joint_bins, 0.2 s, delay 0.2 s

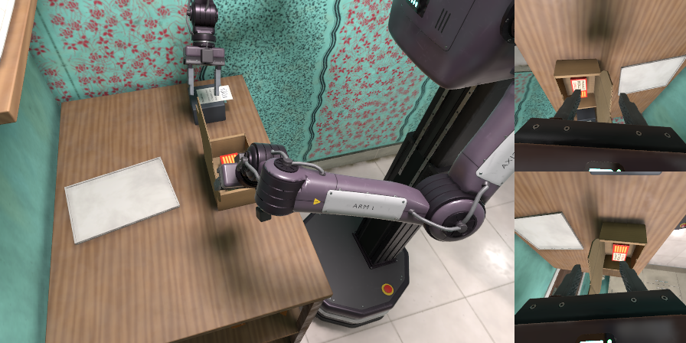R joints 37 58 -48 70 -64 16 -5, 515 -317 1008, 18 60 -78, -97 1 -23, 64. L joints 23 15 -23 84 -74 -46 6, 516 31 1014, 20 -46 -87, 97 0 23, 64. Torso joints 945. Base. Camera 617 499 1684, -20 -58 -79, -96 28 3

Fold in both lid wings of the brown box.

127 122 126 123 132 125 126 148 128 126 123 119 141 130 117 148 128 128 128 128
